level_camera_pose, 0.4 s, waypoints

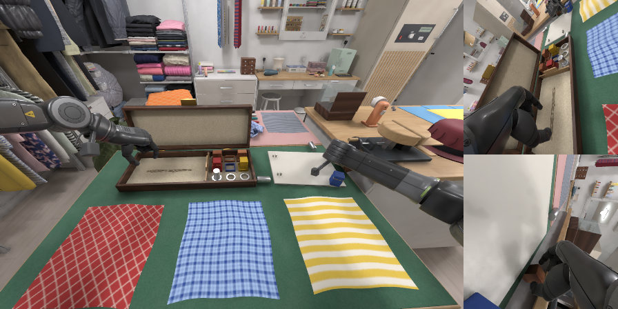R 490 444 486, 82 58 -1, -6 10 99, 23, tips 15 20 124, 15 74 126, 7 43 74, -10 40 66, -21 39 60. L -283 343 385, -10 98 14, -79 1 -61, 26, tips 15 -19 124, 15 -75 125, 6 -43 74, -10 -40 66, -21 -39 59. Base. Head -3 30. Camera 1270, 1 64 77, 100 -1 0
R622611372582558499494510599023t500500500i500500500m500500500r500500500l500500500 L429586346490598514421501439026t500500500i500500500m500500500r500500500l500500500 B500500500 E500500

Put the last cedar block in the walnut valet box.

R624612372582558499494510599021t500503500i500497500l500500499 L429586346490598514421501439025r500499500
